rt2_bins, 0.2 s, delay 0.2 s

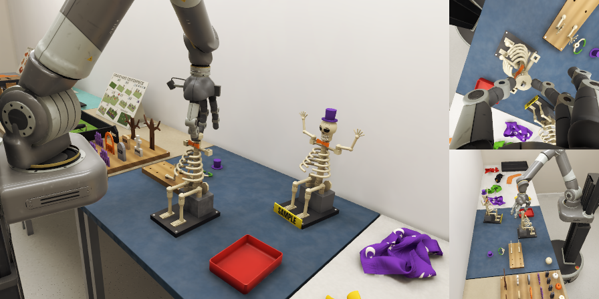R 497 110 300, -1 2 -100, 77 64 1, 29, tips 0 -28 175, 30 94 176, 0 24 177, -30 95 176. Base. Camera -13 -755 636, 54 76 -37, 82 -56 5

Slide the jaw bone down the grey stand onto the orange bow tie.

0 128 127 128 128 128 128 230 128 128 128 128 128 128 128 128 128 128 128 128 128 128 128
